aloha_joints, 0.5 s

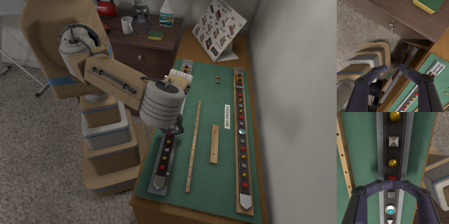R joints 95 59 -119 121 -67 -11 -1, 290 -361 38, 0 0 -100, -87 49 0, 0, tips 0 -6 128, 0 4 129. L joints 128 34 -115 129 -69 22 3, 308 236 212, 0 0 -100, 100 1 0, 25, tips 0 21 146, 0 -20 147. Torso joints 513. Base. Camera 102 -813 757, 23 61 -76, 95 -31 4
[2.232, 0.601, -2.000, 2.254, -1.207, 0.377, 0.045, 0.20, 0.000, 0.021, 0.146, 0.000, -0.020, 0.147, 1.661, 1.034, -2.074, 2.117, -1.168, -0.198, -0.022, 0.00, 0.000, -0.006, 0.128, 0.000, 0.004, 0.129, 0.513, 0.000, 0.000, 0.000]

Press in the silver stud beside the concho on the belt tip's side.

[2.236, 0.603, -1.997, 2.262, -1.207, 0.377, 0.051, 0.20, 0.000, 0.021, 0.146, 0.000, -0.020, 0.147, 1.685, 1.045, -2.062, 2.143, -1.197, -0.179, -0.004, 0.00, 0.000, 0.013, 0.114, 0.000, -0.025, 0.103, 0.513, 0.000, 0.000, 0.000]
